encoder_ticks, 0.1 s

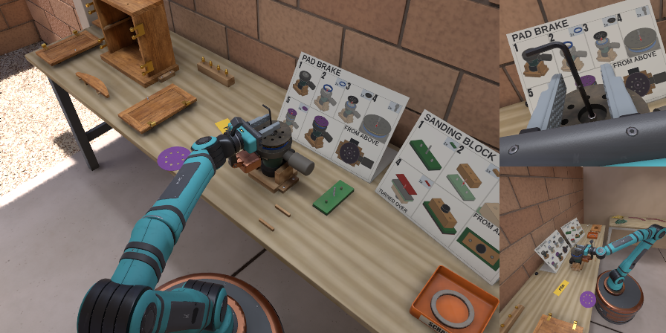R joints -24 -34 139 -107 44 -67, 501 34 237, 95 -31 0, -31 -95 0, 39. Base. Camera -327 -559 1084, 54 45 -71, 60 -80 -5
1773,1666,3632,832,2554,1287,39,0,0,2048

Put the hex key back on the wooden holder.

1773,1666,3631,832,2553,1287,0,0,0,2048
